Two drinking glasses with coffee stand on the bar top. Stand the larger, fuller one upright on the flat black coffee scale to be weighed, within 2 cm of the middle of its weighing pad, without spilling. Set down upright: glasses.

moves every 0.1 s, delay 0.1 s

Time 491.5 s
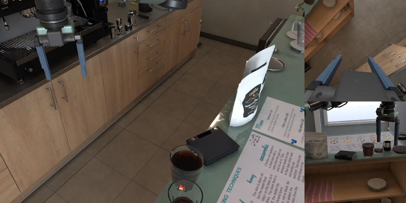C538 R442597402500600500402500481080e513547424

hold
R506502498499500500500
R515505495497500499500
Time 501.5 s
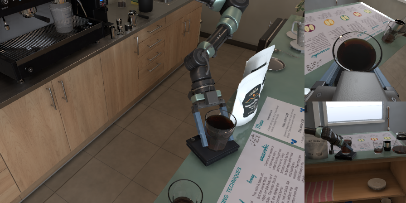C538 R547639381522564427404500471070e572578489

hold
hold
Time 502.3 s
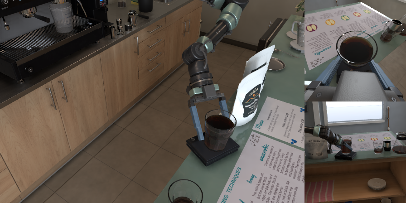C538 R545635386522565427404500471080e573576492

R491472532509500503500
R491470531512500503500
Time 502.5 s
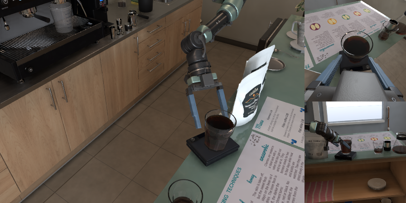C538 R543628395520570432404499471080e575566497

R492469527512500503500
R493471520510500503500e500464506
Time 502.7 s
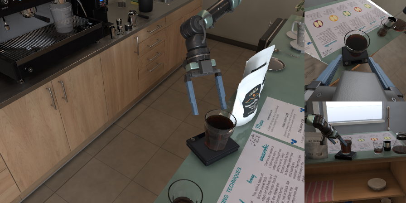C538 R541621401519576438404500471080e575556498

R495476513507500502500
R497484507504500501500
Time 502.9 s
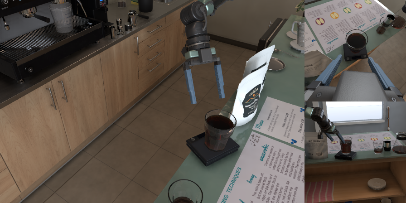C538 R540617404518579442404500471080e575552499

R499493502502500501500
hold
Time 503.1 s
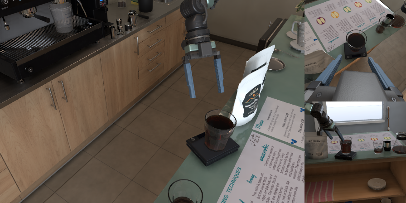C538 R540614405517581444404500471080e575548499

hold
hold
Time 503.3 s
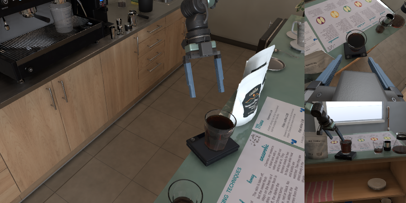C538 R540614405517581444404500471080e575548499

hold
hold
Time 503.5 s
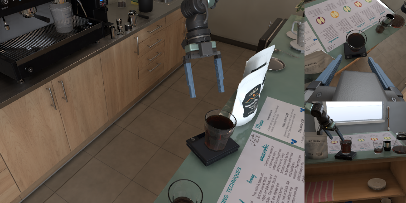C538 R540614405517581444404500471080e575548499

hold
hold
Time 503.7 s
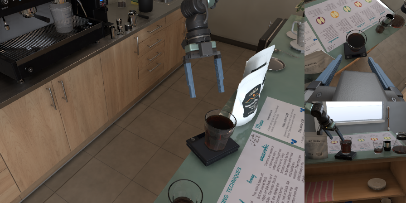C538 R540614405517581444404500471080e575548499

hold
hold
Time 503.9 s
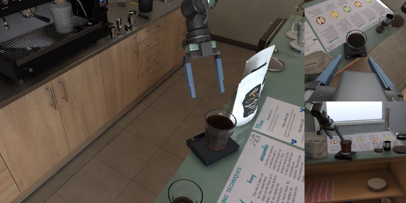C538 R540614405517581444404500471080e575548499

hold
hold
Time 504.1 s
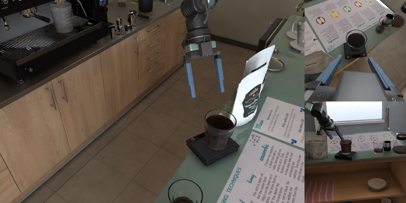C538 R540614405517581444404500471080e575548499

hold
hold
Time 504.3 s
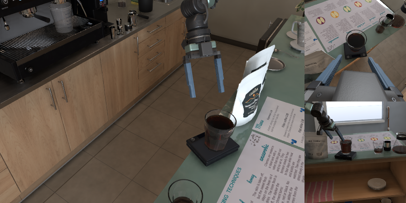C538 R540614405517581444404500471080e575548499

hold
hold
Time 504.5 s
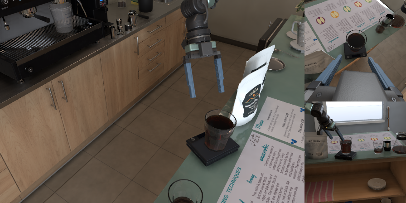C538 R540614405517581444404500471080e575548499

done
